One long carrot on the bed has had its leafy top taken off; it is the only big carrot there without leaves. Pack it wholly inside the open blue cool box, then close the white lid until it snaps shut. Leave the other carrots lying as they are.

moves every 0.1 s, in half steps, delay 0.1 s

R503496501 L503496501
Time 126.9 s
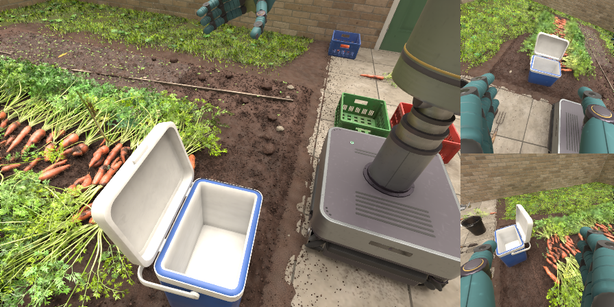C542 R504564502443541429424504564201t500381732i537616735m500616735r463616735e542424527 L629556287423558526515477596201t500620732i537383734m500383734r463383734e759421301

R503500501 L503500501
R503510501e500516500 L503510501e497516499
R502524499e500530500 L503526501e500532500
R502540499e500544500 L503540501e500546500
R500548500e500554500 L500548500e499554498
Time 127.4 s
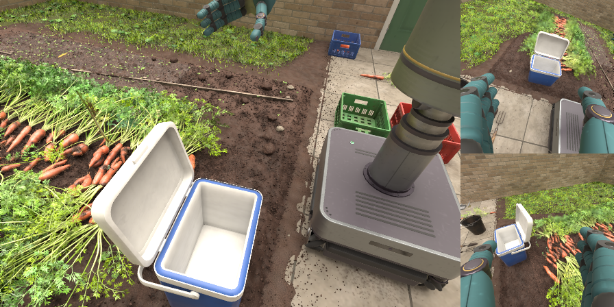C542 R504567502443542429424504564201t500381732i537616735m500616735r463616735e542426527 L629559287423558526515477596201t500620732i537383734m500383734r463383734e759424301

R501554502e499562503 L502554499e499560498
R503548501e498556501 L501550502e499554498
R503540501e500544500 L503540501e500544500
R503540501e500544500 L503540501e500544500
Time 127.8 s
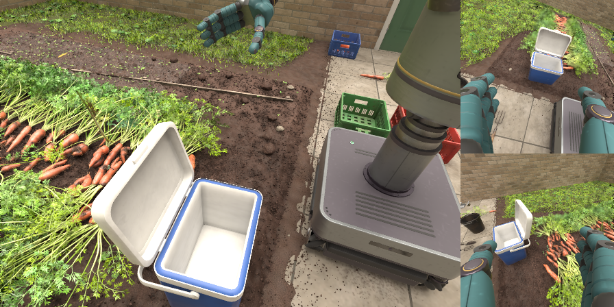C542 R503578502443541429423504564201t500381732i537616735m500616735r463616735e542438528 L629570287423558526515476596201t500620732i537383734m500383734r463383734e759435301

R503542501e500546500 L503542501e500546500
R502542499e499546498 L501542502e497546499
R503542501e499546498 L503540501e498544501
R503544501e500548500 L503544501e500548500
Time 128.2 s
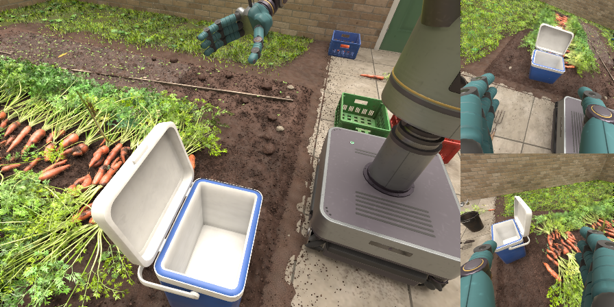C542 R504587502443541429424504564201t500381732i537616735m500616735r463616735e542446528 L629579287423558526515477596201t500620732i537383734m500383734r463383734e759444301

R503540501e500546500 L503542501e500548500
R500540500e500546500 L501542502e497548499
R500536500e499542498 L503536501e498542501
R503528501e499534498 L501528502e500534500
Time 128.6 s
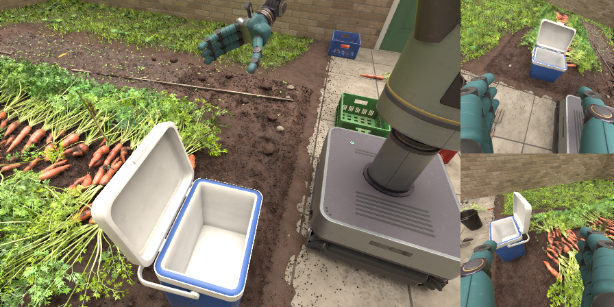C542 R504596502443541429424504564201t500381732i537616735m500616735r463616735e542456528 L629588287423558526515477596201t500620732i537383734m500383734r463383734e759453301

R503512501e499518498 L502512499e500518500
L502500499e500508500
Le496498500
hold
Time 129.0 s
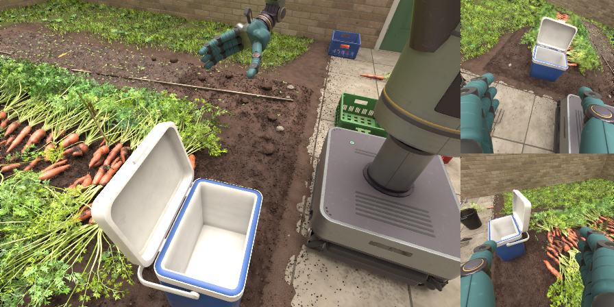C542 R504600502442541429424504565201t500381732i537616735m500616735r463616735e542460527 L629592287423558526515477596201t500620732i537383734m500383734r463383734e760458301

hold
hold
R496526495511498500500t500503500i500496500m500496500r500496500
R488554492520496501500t500509500i500491500m500491500r500491500
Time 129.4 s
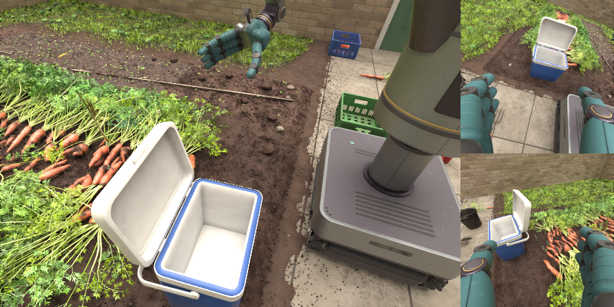C542 R504600502443541429424504564201t500381732i537616735m500616735r463616735e542460527 L629592287423558526515477596201t500620732i537383734m500383734r463383734e759457301

R484570487527494502500t500511500i500488500m500488500r500488500
R486570491529494502500t500510500i500489500m500489500r500489500
R487568488530494499500t500508499i500489499m500489499r500489499
R486568486530496499500t500507499i500489499m500489499r500489499
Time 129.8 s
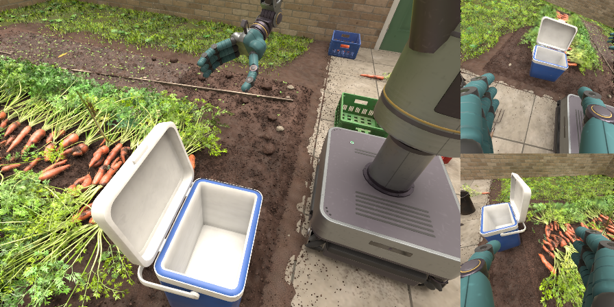C542 R501613500445551434421493561183t500392732i537604735m500604735r463604735e538464523 L629592287423558526515477596201t500620732i537383734m500383734r463383734e759457301

R484568487530496499500t500506500i500489500m500489500r500489500
R487568488530496499500t500507500i500488500m500488500r500488500
R487568488530496499500t500508500i500487500m500487500r500487500
R486568486530496501500t500509500i500488500m500488500r500488500
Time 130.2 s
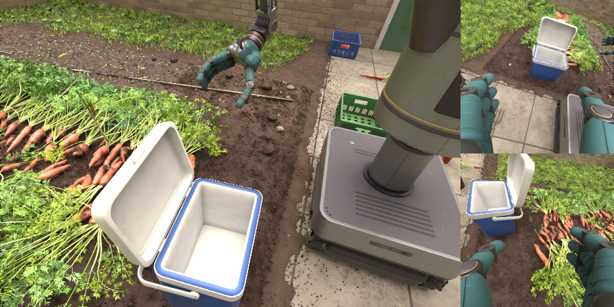C542 R497629498447562442419482555162t500399732i537590735m500590735r463590735e533468517 L629592287423558526515477596201t500620732i537383734m500383734r463383734e759457301

R484568487530496501500t500509499i500488500m500488500r500488500
R484568487530496499500t500510499i500487500m500487500r500487500
R486568486530496499500t500510500i500488500m500488500r500488500
R486568486530496501500t500511500i500488500m500488500r500488500
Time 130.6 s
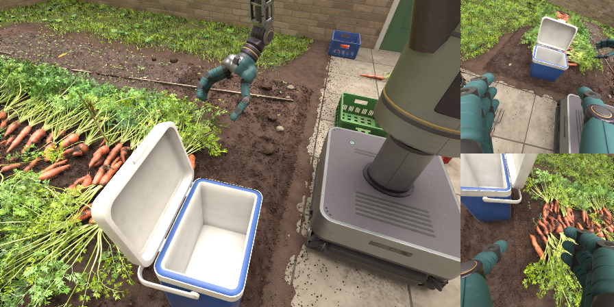C542 R494644495448572453417471547136t500410732i537574734m500574734r463574734e529474510 L629592287423558526515477596201t500620732i537383734m500383734r463383734e759457301

R486568486530496501500t500512500i500488500m500488500r500488500
R486570486530496499500t500512500i500488500m500488500r500488500
R484568487530496499500t500512500i500488500m500488500r500488500
R484568487530496501500t500511500i500488500m500488500r500488500
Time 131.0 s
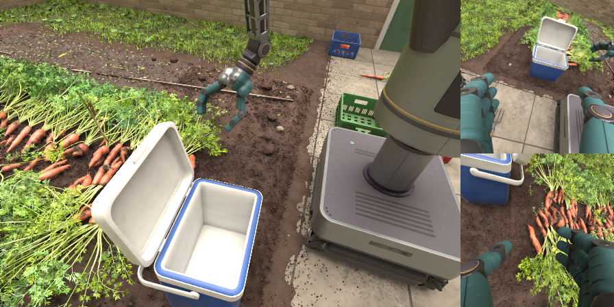C542 R491659493449579465415462537109t500423732i537560734m500560734r463560734e524482501 L629592287423558526515477596201t500620732i537383734m500383734r463383734e759457301

R486568486530496501500t500512500i500489500m500489500r500489500
R486570486529496502500t500512500i500495500m500495500r500495500
R485570484529496502500t500512500i500496500m500496500r500496500
R484570487530496501500t500512500
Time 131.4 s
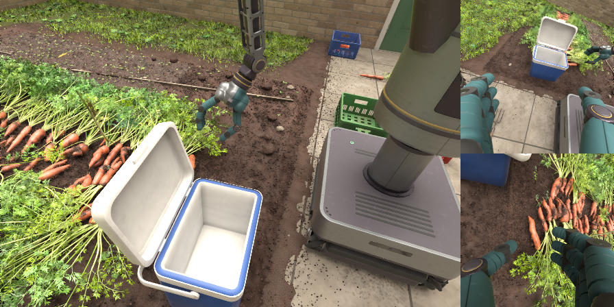C542 R487674490450584478414456526083t500436732i537547735m500547735r463547735e520492489 L629592287423558526514477596201t500620732i537383734m500383734r463383734e759457301

R483568485531496503500t500512500
R483568485531496503500t500502500i500498500m500498500r500498500
R483570485531496503500t500508498i500494499m500494499r500494499
R483568485530496501500t500504500i500501500m500501500r500501500
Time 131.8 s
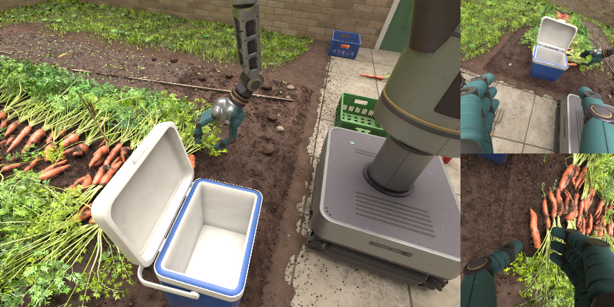C542 R484689488450586492414451513069t500448732i537546735m500546735r463546735e519506473 L629592287423558526514477596201t500620732i537383734m500383734r463383734e759457301

R487562488529496502500t500507499i500498500m500498500r500498500
R489550489525498503500t500501501i500503501m500503501r500503501
R493528494i500502500m500502500r500502500
hold
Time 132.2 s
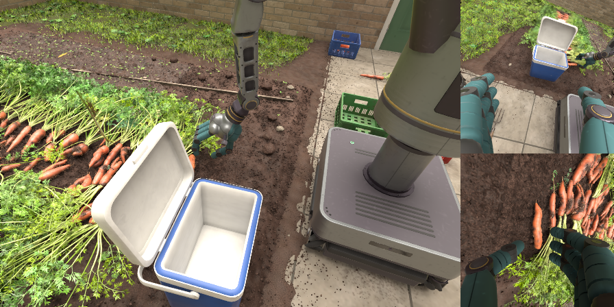C542 R481703486449586505414449501063t500453731i537544734m500544734r463544734e521520455 L629592287423558526514477596201t500620732i537383734m500383734r463383734e759457301

hold
hold
hold
R500498500
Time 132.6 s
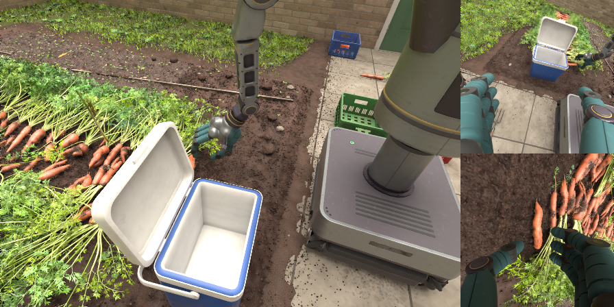C542 R481704486449585508414449500066t500451732i537546734m500546734r463546734e522522452 L629592287423558526515477596201t500620732i537383734m500383734r463383734e759457301

R497500499
R482516498501500497500
R462536498500500494500
R445556496501500491500
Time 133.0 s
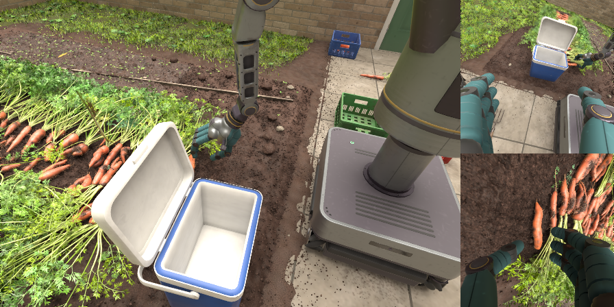C542 R480706485449586508414449500066t500451732i537546734m500546734r463546734e522523452 L629592287423558526515477596201t500620732i537383734m500383734r463383734e759457301

R439564498501500491500
R440568496502500493500
R446566500500500496500
R457562500499500498500
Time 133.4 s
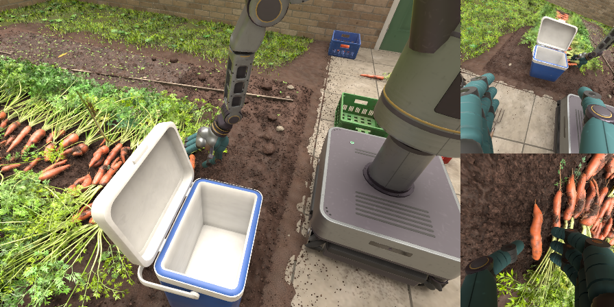C542 R468720485455589509411455499066t500451732i537546734m500546734r463546734e529535456 L629592287423558526515477596201t500620732i537383734m500383734r463383734e759457301

R469554504500500500500
R481542501
R488532503t500503500i500498500m500498500r500498500
R494522502t500508500i500493500m500493500r500493500
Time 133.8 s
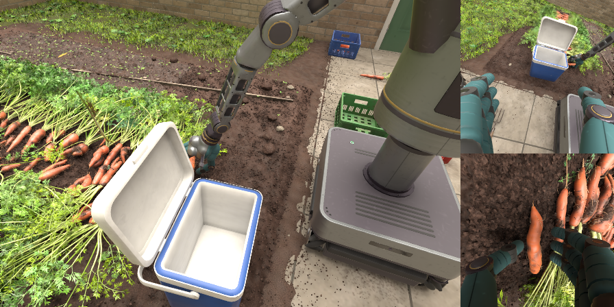C542 R461732485458590510409458499066t500451732i537546734m500546734r463546734e541552462 L629592287423558526514477596201t500620732i537383734m500383734r463383734e759457301

R499514503499500503500t500511500i500488500m500488500r500488500
R498518501499500503500t500510501i500489500m500489500r500489500
R496518501t500500501i500499500m500499500r500499500
R494518500500500506500t500506499i500497499m500497499r500497499
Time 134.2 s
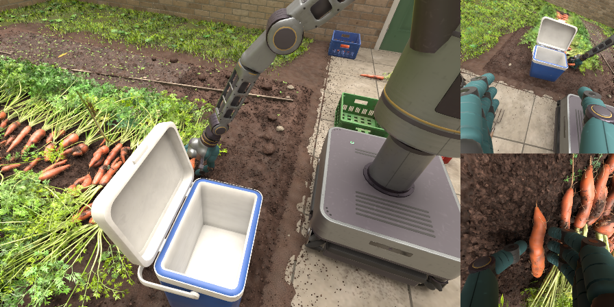C542 R462735485461592509408461499046t500461731i537536734m500536734r463536734e546557465 L629592287423558526515477596201t500620732i537383734m500383734r463383734e759457301

R494520502500500506500t500511498i500495499m500496499r500496499
Rt500516496i500491498m500491498r500491498
R497516503499502509500t500517496i500489498m500491498r500491498
R497508503t500513497i500488497m500492498r500490498
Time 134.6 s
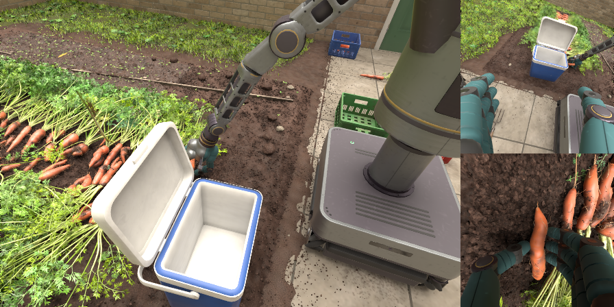C542 R462736485463592509407463499033t500470728i537535734m500532733r463534734e550561466 L629592287423558526515477596201t500620732i537383734m500383734r463383734e759457301

Rt500513497
Rm500493498
Rm500493498
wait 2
R498506501
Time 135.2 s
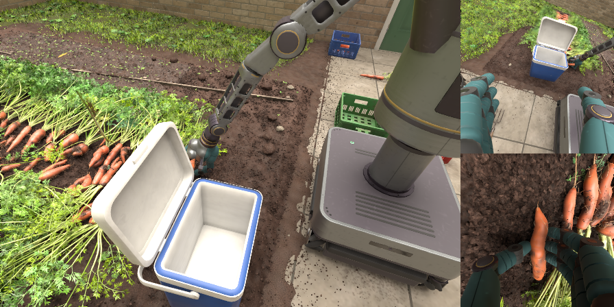C542 R461736485462592509408462500031t500471728i537534734m500531733r463533734e551561467 L629592287423558526515477596201t500620732i537383734m500383734r463383734e759457301

R499504503
R498502501
R500498500
R505494491500500504500
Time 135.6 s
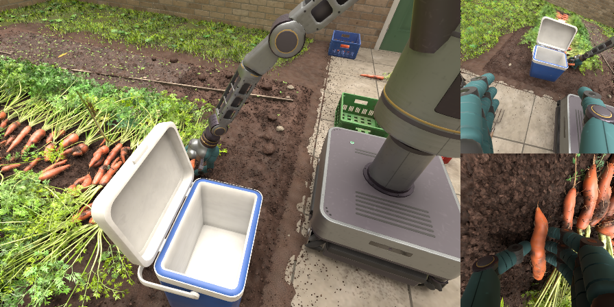C542 R462736485461592509408461500031t500471728i537534734m500531733r463533734e549560466 L629592287423558526515477596201t500620732i537383734m500383734r463383734e759457301

R515486488
R529474486t500515495i500488497m500492498r500490497
R540460486e436432431
R544442487e433422423
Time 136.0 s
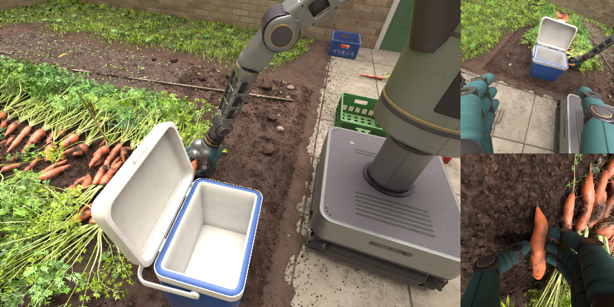C542 R465733483459591508409459500031t500470729i537534734m500530733r463532734e542553462 L629592287423558526515477596201t500620732i537383734m500383734r463383734e759457302

R549426487e435414429
R554412485e436404437
R558406477502502499500e445402442
R557402469501502502500t500517494e454406443
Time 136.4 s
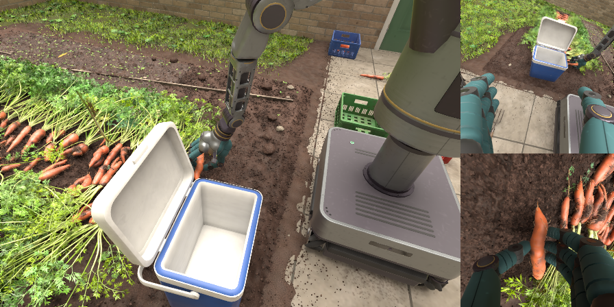C542 R476719480458590508409458500031t500470729i537534734m500529733r463532734e529535448 L629592287423558526515477596201t500620732i537383734m500383734r463383734e759457301

R554400463497502503500e462412448
R548400458495502504500
R544400453494502507500
R539402446493502509500
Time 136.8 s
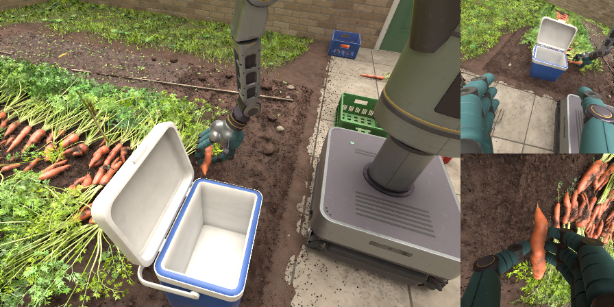C542 R486699473454588507411454502031t500470729i537534734m500530733r463532734e520517438 L629592287423558526515476596201t500620732i537383734m500383734r463383734e759457301

R536404439492500512500
R532406434491502514500
R529406431490502517500
R526410425489502515500
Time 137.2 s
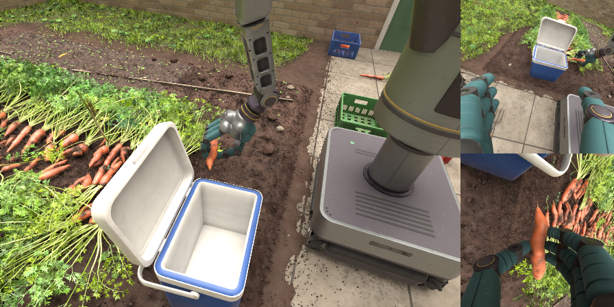C542 R493680461446584503416446506031t500470729i537534734m500530733r463532734e517503430 L629592287423558526515477596201t500620732i537383734m500383734r463383734e759457301

R524412420490502513500
R520420410491502510500
R518428405491504506500
R513438396493504498500
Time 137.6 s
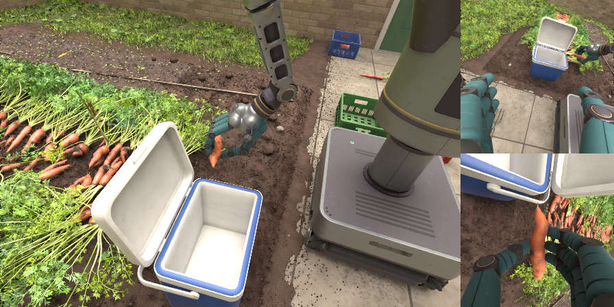C542 R497663445440580499421440511031t500470729i537534734m500530733r463532734e516492422 L629592287423558526515477596201t500620732i537383734m500383734r463383734e759457301

R508446389494504491500
R502460381496504484500
R499470378499506481500
R495480377501506476500
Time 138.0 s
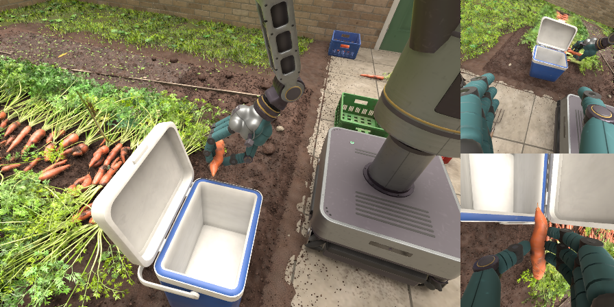C542 R499654423445584499417446516031t500470729i537534734m500530733r463532734e518477411 L629592287423558526515477596201t500620732i537383734m500383734r463383734e759457301

R493488378502506471500
R488490378501506470500
R490490377501506470500
R491490379501506470500
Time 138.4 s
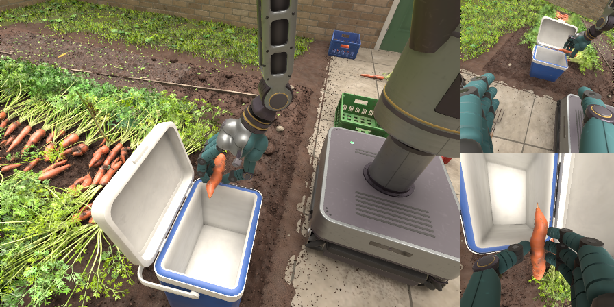C542 R497654399463593503409463520031t500470729i537534734m500529733r463532734e525463398 L629592287423558526515477596201t500620732i537383734m500383734r463383734e759457301

R492490381502506471500
R489490390500504474500
R492492402500504478500
R491492424500502485500
